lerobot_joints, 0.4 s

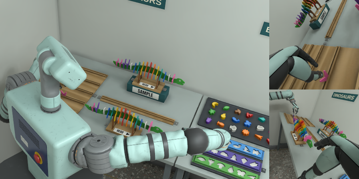R joints 95 58 -129 70 -149 -69 -69, 499 -235 172, -32 32 -89, 41 89 17, 81, tips 13 -10 103, 18 89 104, 3 90 105. L joints -6 28 34 113 78 -98 10, 352 475 101, 2 -2 -100, -100 7 -2, 6, tips 12 -26 105, 13 -53 106, 5 -36 62. Torso joints 311. Base. Camera -416 -812 1354, 54 53 -65, 74 -67 7
{"right_j1.pos": 94.5, "right_j2.pos": 57.9, "right_j3.pos": -129.2, "right_j4.pos": 69.8, "right_j5.pos": -148.9, "right_j6.pos": -69.2, "right_j7.pos": -69.2, "right_grip.pos": 100, "right_thumb_x.pos": 12.6, "right_thumb_y.pos": -10.4, "right_thumb_z.pos": 103.3, "right_index_x.pos": 17.8, "right_index_y.pos": 89.0, "right_index_z.pos": 104.3, "right_middle_x.pos": 3.4, "right_middle_y.pos": 89.6, "right_middle_z.pos": 105.3, "left_j1.pos": -5.8, "left_j2.pos": 28.3, "left_j3.pos": 33.7, "left_j4.pos": 112.9, "left_j5.pos": 78.0, "left_j6.pos": -98.5, "left_j7.pos": 10.1, "left_grip.pos": 8, "left_thumb_x.pos": 12.4, "left_thumb_y.pos": -25.9, "left_thumb_z.pos": 104.9, "left_index_x.pos": 13.1, "left_index_y.pos": -53.0, "left_index_z.pos": 105.8, "left_middle_x.pos": 4.8, "left_middle_y.pos": -36.4, "left_middle_z.pos": 62.0, "t1.pos": 311.4, "forward.pos": 0.0, "left.pos": 0.0, "turn_left.pos": 0.0}

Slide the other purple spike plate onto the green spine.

{"right_j1.pos": 94.6, "right_j2.pos": 58.0, "right_j3.pos": -129.2, "right_j4.pos": 69.8, "right_j5.pos": -148.9, "right_j6.pos": -69.1, "right_j7.pos": -69.2, "right_grip.pos": 100, "right_thumb_x.pos": 12.6, "right_thumb_y.pos": -10.3, "right_thumb_z.pos": 103.3, "right_index_x.pos": 17.8, "right_index_y.pos": 89.0, "right_index_z.pos": 104.3, "right_middle_x.pos": 3.4, "right_middle_y.pos": 89.6, "right_middle_z.pos": 105.3, "left_j1.pos": -6.1, "left_j2.pos": 27.5, "left_j3.pos": 39.5, "left_j4.pos": 107.5, "left_j5.pos": 67.9, "left_j6.pos": -94.3, "left_j7.pos": 15.2, "left_grip.pos": 8, "left_thumb_x.pos": 12.6, "left_thumb_y.pos": -25.8, "left_thumb_z.pos": 104.9, "left_index_x.pos": 13.0, "left_index_y.pos": -53.5, "left_index_z.pos": 105.9, "left_middle_x.pos": 4.7, "left_middle_y.pos": -36.4, "left_middle_z.pos": 61.9, "t1.pos": 311.0, "forward.pos": -0.1, "left.pos": 0.0, "turn_left.pos": 0.0}
